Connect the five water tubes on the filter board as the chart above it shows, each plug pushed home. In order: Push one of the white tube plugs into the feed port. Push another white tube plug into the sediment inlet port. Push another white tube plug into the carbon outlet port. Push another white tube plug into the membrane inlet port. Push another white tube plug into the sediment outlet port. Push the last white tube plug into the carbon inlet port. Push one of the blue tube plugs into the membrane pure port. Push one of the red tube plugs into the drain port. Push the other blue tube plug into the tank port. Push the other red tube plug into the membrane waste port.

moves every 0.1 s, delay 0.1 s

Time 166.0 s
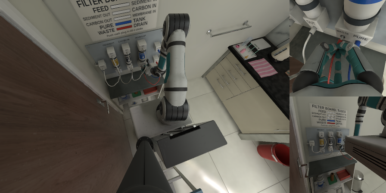C569 R499711403439558554569572501008t500488647i512496648m507509647r494511647l488495647e537574353

Rr500489496l508510494
Rr500489495
Rl508510494
R502499495r501489495
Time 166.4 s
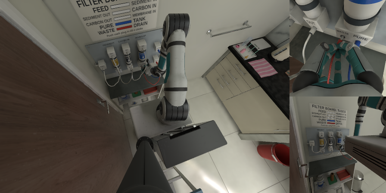C569 R499711403439558554569572501008t500488647i512496648m507509647r493511647l488495647e537574353

R504498491r501488495
R504498490l509511493
R504499491
R502499493r501488494
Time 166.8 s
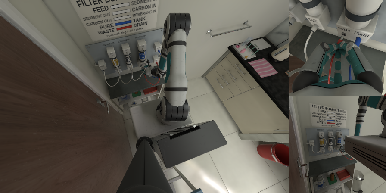C569 R500710399439558554569572501008t500488647i512496648m507509647r493510647l488495647e538573353

R501499496l509512493
Rr501487494
hold
Rr500487494
Rl510512492
Rr500486493l510513492
hold
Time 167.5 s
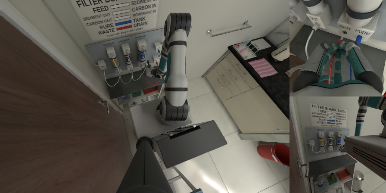C569 R500710398439558554569572501008t500488647i512496648m507509647r493511647l488495647e539573353

R501499499
hold
Rr500485493
Rl511514492
Rl511514491
R500499499
hold
Rr500484492l511514491
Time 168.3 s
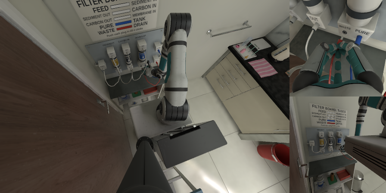C569 R500710398439558554569572501008t500488647i512496648m508509647r494511647l489495647e539573353

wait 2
R500497504498500500500r500483492
R499495508497500499500l511515490
R498497509
R497501506
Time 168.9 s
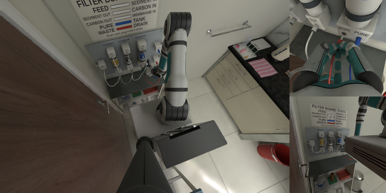C569 R500710400440560553570572499008t500488647i512496648m508509647r494511647l489495647e538572352

R497503504r500482491
R498503504l512516490
R499502503
R500501502
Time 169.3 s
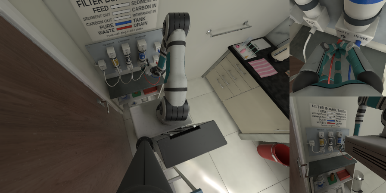C569 R498711403440560553570572499008t500488647i512496648m507509647r494510647l489495647e537573352

R500499502501501501500
R500498503502502501500r500481491l512516489
R500497505503502501500
R499497506503502501500r500481490
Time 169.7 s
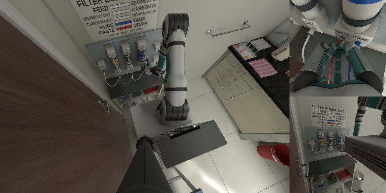C569 R498711404440559555569572499008t500488647i512496648m507510647r493510647l488496647e536574353

R499497507
R498498508502501501500r500480490l513517489
R498497509503501501500
R498497511503502501500
